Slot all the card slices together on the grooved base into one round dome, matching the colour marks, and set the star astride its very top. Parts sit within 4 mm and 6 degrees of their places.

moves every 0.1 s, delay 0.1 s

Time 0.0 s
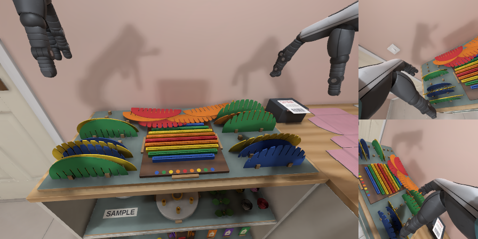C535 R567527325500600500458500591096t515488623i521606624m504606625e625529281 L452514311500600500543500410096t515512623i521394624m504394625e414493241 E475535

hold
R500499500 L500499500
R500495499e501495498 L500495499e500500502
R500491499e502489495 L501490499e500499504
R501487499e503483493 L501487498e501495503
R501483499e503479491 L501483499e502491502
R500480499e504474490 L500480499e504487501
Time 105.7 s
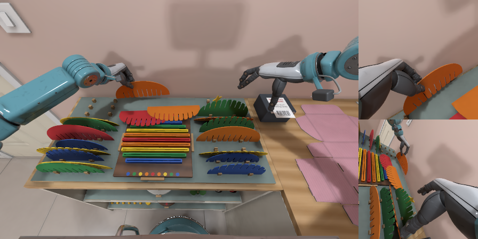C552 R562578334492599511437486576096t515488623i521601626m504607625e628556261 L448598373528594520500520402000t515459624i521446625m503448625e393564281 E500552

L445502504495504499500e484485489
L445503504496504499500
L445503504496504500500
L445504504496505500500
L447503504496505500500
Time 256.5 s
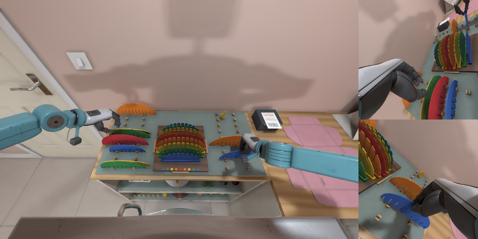C552 R572649321500600500502500600000t515540624i521552626m504553625e626567260 L431628338509599510435514425020t515471624i521436625m504436626e374559260 E500552

hold
R500498500500499500500
R497486501500497500500
R494475502500494500500
R488474505500489501500
R482478507500484501500
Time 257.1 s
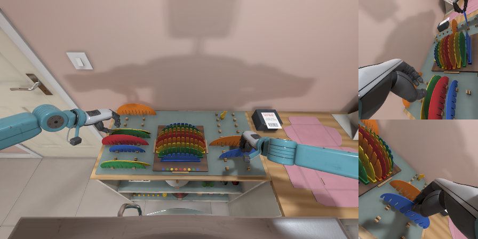C552 R571644322500600500497500600000t515540624i521552626m504553625e627564260 L431628338509599510435514425020t515471624i521436625m504436626e374558260 E500552

R479481508500481501500
R479483508500480501500
R480484508500481501500e497489513
R480484509500481501500
R479485509501481501500
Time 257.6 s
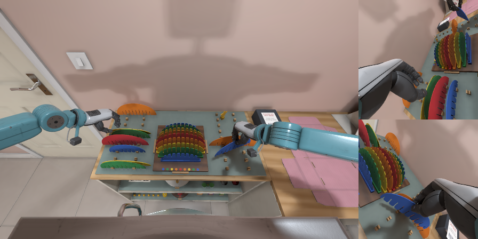C552 R561634326499600500465499594000t515540624i521552626m504553625e627559264 L431628338509599510435514425020t515471624i521436625m504436626e374559260 E500552

R479488508500481501500
R479490508500481501500
R479491508500481501500
R479493508501481501500
R480496508501481501500
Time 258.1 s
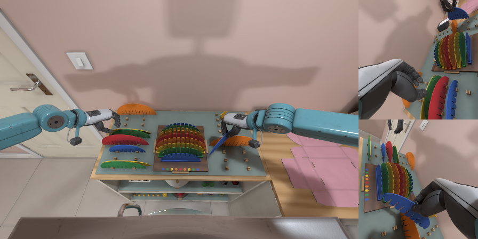C552 R549627330497600500435498576000t515540624i521552626m504553625e623555273 L431628338509599510435514425020t515471624i521436625m504436626e374559260 E500552

R480499508500481501500
R480500509500481501500
R479502508500481501500
R479505508500481501500
R479506508501481501500
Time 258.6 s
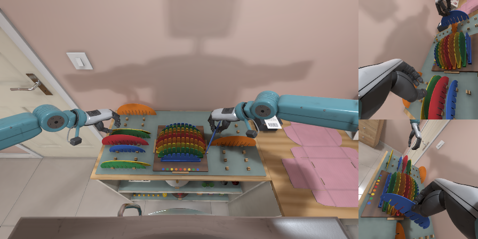C552 R538627335496600499413497549000t515540624i521552626m504553625e615553283 L431628338509599510435514425020t515471624i521436625m504436626e374559260 E500552

R480506508501481500500
R480506508501481500500
R480506508500481501500
R483505506500484501500
R487504504501488501500
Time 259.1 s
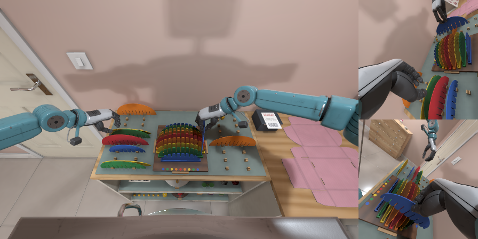C552 R528630339495600498401495516000t515540624i521552626m504553625e602560292 L431628338509599510435514425020t515471624i521436625m504436626e374559260 E500552

R493502502
R498501501500498500500e497498503
hold
hold
R501507500t500510497m500499500
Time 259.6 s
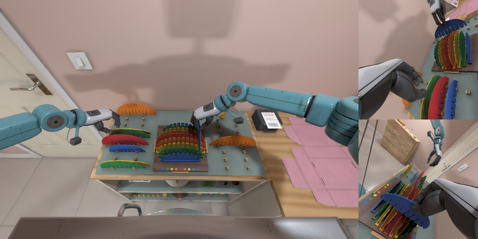C552 R524631340494600498400494505000t515540624i521552626m504553625e597561295 L431628338509599510435514425020t515471624i521436625m504436626e374558260 E500552

R501515499
R500519499
R500519500
R500519500
R500519500
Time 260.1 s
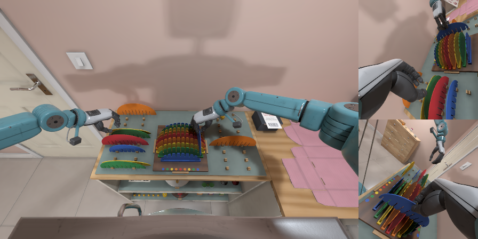C552 R524638340494600497400494505000t515540624i521552626m504554625e595565294 L431628338509599510435514425020t515471624i521436625m504436626e374558259 E500552

R500518500
R500516500
R500510500
hold
hold
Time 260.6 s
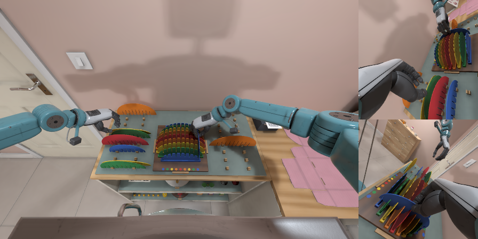C552 R524646340494600497400494505000t515540624i521552626m504554625e592570293 L431628338509599510435514425020t515471624i521436625m504436626e374558259 E500552

hold
R501492500
R501484500e507488502
R500479500e508485503
R500479500e507487502
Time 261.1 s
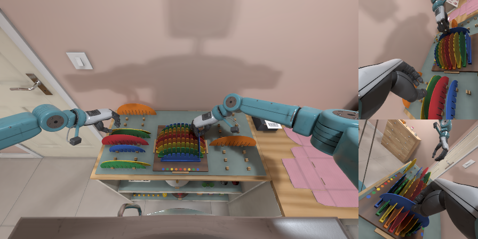C552 R524643340494600498400494505000t515540624i521552626m504554625e594568293 L431628338509599510435514425020t515471624i521436625m504436626e374558259 E500552

R500479500e507488501
R500479500t502509497m500497499e507488501
R499481499e506489501
R500483500
R500490500
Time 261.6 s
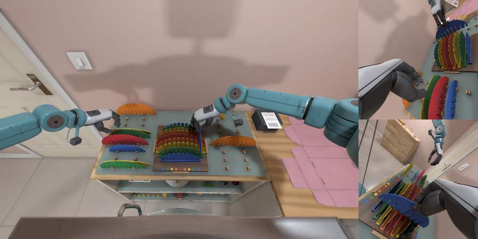C552 R524632340494600498400494505000t515540624i521552626m503554625e597562294 L431628338509599510435514425020t515471624i521436625m504436626e374558260 E500552

hold
R500500500
hold
R500500500500501501500
R500502499502502502500
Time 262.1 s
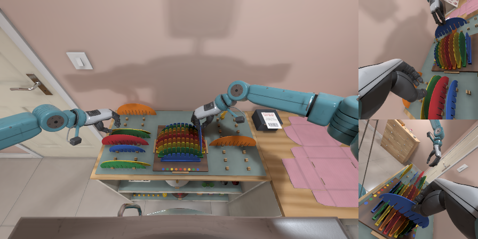C552 R524629340494600498400494505000t515540624i521552626m503554625e598560294 L431628338509599510435514425020t515471624i521436625m504436626e374558260 E500552

R500504499503503503500
hold
R500501500501501501500
hold
hold
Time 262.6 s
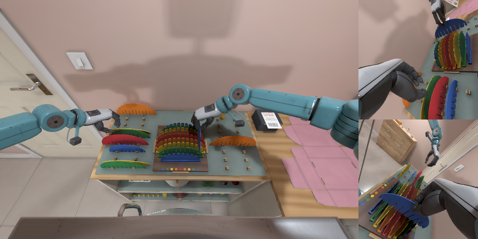C552 R524630340491600501401491508000t515540624i521552626m503554625e600562293 L431628338509599510435514425020t515471624i521436625m504436626e373558260 E500552

R500508500501500499500
R501516500
R500520500
R500519500
R500520500
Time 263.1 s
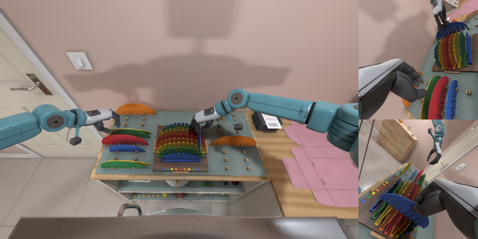C552 R524636340492600502401492508000t515540624i521552626m503554625e599565292 L431628338509599510435514425020t515471624i521436625m504436626e374558260 E500552

R500520500
R500519500
R500517500
R500510500
hold
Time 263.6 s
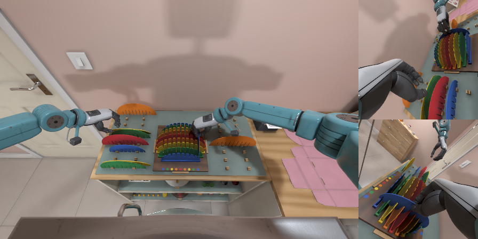C552 R524646340492600502401492508000t515540624i521552626m503554625e595571291 L431628338509599510435514425020t515471624i521436625m504436626e374558260 E500552

hold
Rt501507498i500495498m501498499 L500504502499495500500t500498501i500501501m500502500
Rt500502499i500498499m500499499 L499509503498490500500t500498500i500501500m500502499
Rt500499500i500501500m500501500 L499513504497486501500t500493499i500504499m500503499
R501498500t500499500i500501500 L499514505497483502500t500499500i500501500m500501500
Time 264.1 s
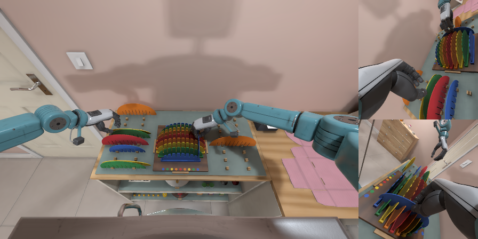C552 R524647340492600502401492508000t515540624i521552626m504554625e595571291 L430630339508599509441512420018t515470625i521437626m504437625e374560260 E500552

R506487500500502500500t500498500i500502500m500502500e510488500 L499515506497482502500
R513477499500505500500t500498500i500503500m500503500e520481497 L499515507497481501500
R525478498500510501500t500494500i500507500m500506500e531481488 L499516507497481501500m500499500
R536484497500516501500t500492500i500510500m500509500e536483482 L499516506497481501500
R541488497500518501500m500507500e537484477 L499515506497482502500e511515507
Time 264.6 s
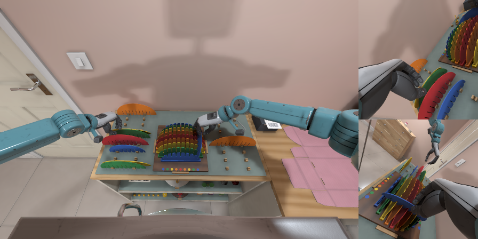C552 R530640339492600503402491516006t515536624i521556626m504558625e603565289 L430638342503600505469506405015t515468624i521438626m504438625e378568262 E500552

R541489497500519502500e533484476 L499514506497482502500e512513508
R541490497500519502500 L499512505497485501500
R541490497500518502500 L499510503498489501500
R541490497500518501500m501500500
R541490497500519501500 L500501501500498500500
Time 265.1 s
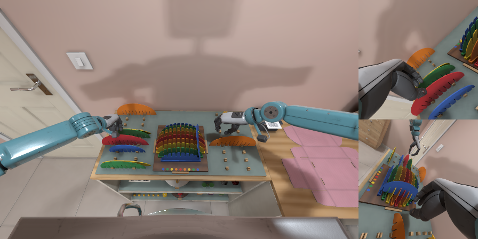C552 R552634338490599506413488548020t515530624i521564626m503565625e620557276 L429645344500600500497500400016t515468625i521438626m504437625e384575265 E500552

R541490497501519501500
R539491497501518501500 L500500500
R532492498500514501500
R524494499500511501500
R513497500
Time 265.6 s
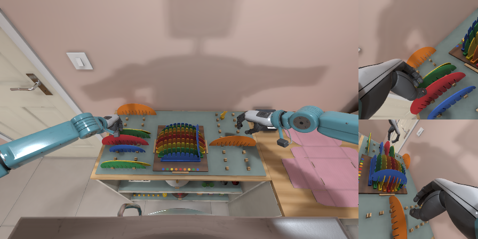C552 R572629337491599510433486573020t515529624i521564626m504565625e629551263 L429645345500600500499500400016t515468625i521438626m504437625e384575265 E500552

R504499500500502500500
R501500500
hold
R498501500500499500500t500497500i500502500m500502500
R489502501499495499500t500495500i500505500m500504500
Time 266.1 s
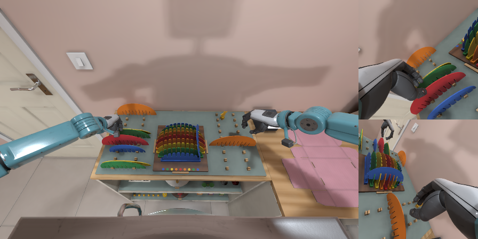C552 R576628337491599511437486577020t515529624i521564626m504565625e631550260 L429645344500600500499500400016t515468625i521438626m504437625e384575265 E500552

R479504502499490498500e492500518
R469506503499485498500e488503524
R463507503499482497500
R460507503498481497500
R460507503498481497500 L500500500
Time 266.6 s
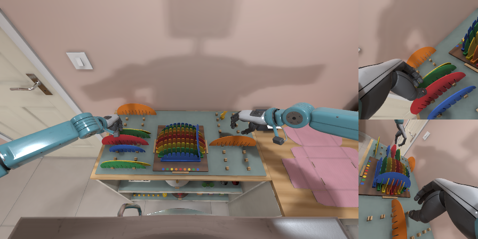C552 R564630337492599508423489563029t514525624i521569626m504568625e626552270 L429645344500600500499500400016t515468625i521438626m504437625e384575265 E500552

R460507503499481497500
R461507503499481497500
R461507503499481498500
R461508503499481498500e468509527
R460507503499481497500
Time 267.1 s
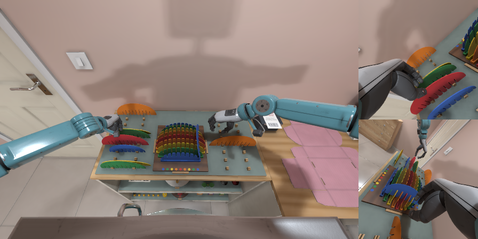C552 R543634339496600503405495532029t514525624i521569626m504569625e612558284 L429645344500600500499500400016t515468625i521438626m504437625e384575265 E500552

R462506503499482497500
R468506502499485498500
R477505502499489498500
R488502501
R496501500500498500500
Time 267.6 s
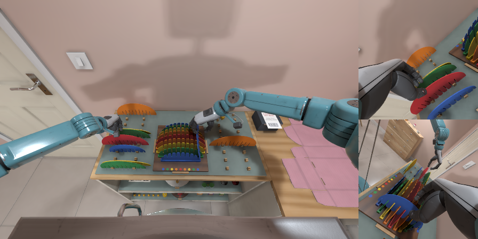C552 R525637340500600500400500503029t514525624i521569626m504569625e595563295 L429645344500600500499500400016t515468625i521438626m504437625e384575265 E500552

R500500500
hold
R500501500
R500507500
R500514500500501500500
